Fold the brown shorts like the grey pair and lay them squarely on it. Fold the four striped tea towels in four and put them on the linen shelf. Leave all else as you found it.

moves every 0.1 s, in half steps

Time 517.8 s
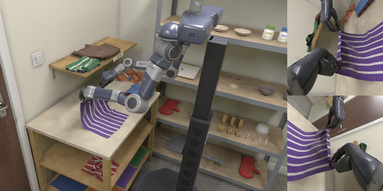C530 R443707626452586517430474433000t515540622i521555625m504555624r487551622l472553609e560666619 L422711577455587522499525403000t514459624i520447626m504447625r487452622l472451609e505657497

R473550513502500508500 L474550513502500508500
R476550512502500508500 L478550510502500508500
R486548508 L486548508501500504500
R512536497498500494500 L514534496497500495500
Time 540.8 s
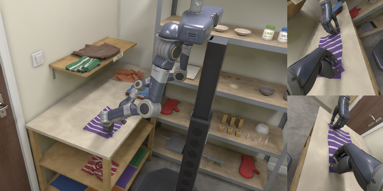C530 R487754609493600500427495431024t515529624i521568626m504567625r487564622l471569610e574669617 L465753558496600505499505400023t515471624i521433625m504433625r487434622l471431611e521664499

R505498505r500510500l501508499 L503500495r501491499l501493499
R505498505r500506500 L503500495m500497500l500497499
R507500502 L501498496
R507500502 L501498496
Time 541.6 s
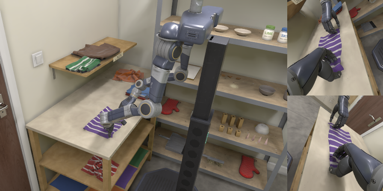C530 R488754611493600500427495431040t515520624i521574625m504575625r487575622l472577609e575669617 L465753556496600505499505400040t515481624i521426625m504426625r488425621l472423609e522664499

R504498501 L501500498
hold
R502500501 L502498499
hold
hold
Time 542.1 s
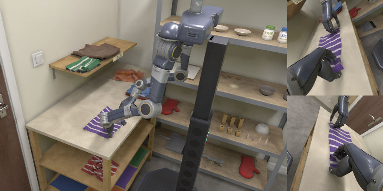C530 R489754611493600500427495431040t515520624i521574625m504575625r487575622l472577609e575669617 L465754555496600505499505400040t515481624i521426625m504426625r488425621l472423609e522664499

R502490499 L502490499e500498492
R502480499 L502480499e505498488
R502470499 L502470499e512498489
R502462499 L504462501
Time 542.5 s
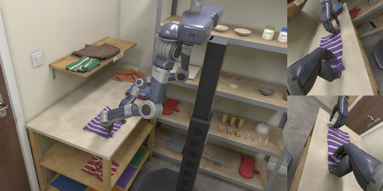C530 R488750611493600500427495431040t515520624i521574625m504575625r487575622l472577609e577669617 L465750555496600505498505400040t515481624i521426625m504426625r488425621l472423609e523664497

R501462504 L502460501
R496462507 L503462503
R491464513 L503464505
R488466516 L503466505
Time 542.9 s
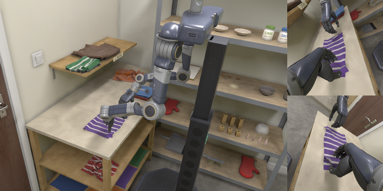C530 R487742612493600500427495431040t515520624i521574625m504575625r487575622l472577609e579669616 L465741556496600505499505400040t515481624i521426625m504426625r488425621l472423609e527664495

R488474516 L503474503
R491480513 L503482503
L504490501
R501496502
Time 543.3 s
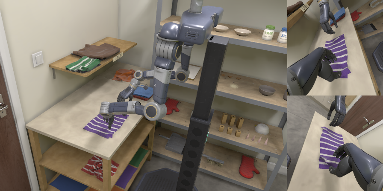C530 R485737615493600500427495431040t515520624i521574625m504575625r487575622l472577609e577669617 L465737557496600505499505400040t515481624i521426625m504426625r488425621l472423609e528664495

hold
hold
R508502490502500508500
R515504478504502514500
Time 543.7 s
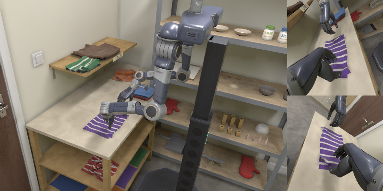C530 R486738613489599501427493432040t515520624i521574625m504575625r487575622l472577609e579669616 L465737557496600505499505400040t515481624i521426625m504426625r488425621l472423609e528664495

R522506465506502521500 L502498499
R525510460507504527500
R523518461506504530500
R516522467506504530500
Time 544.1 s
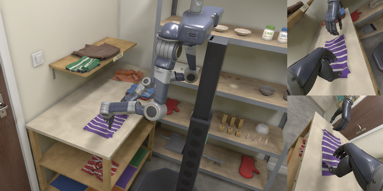C530 R489741605470595506428482433040t515520624i521574625m504575625r487575622l472577609e591668615 L466737557496600505499505400040t515481624i521426625m504426625r488425621l472423609e528664495

R511526472505504528500
R505526478505504526500
R502532483505502517500
R496538486
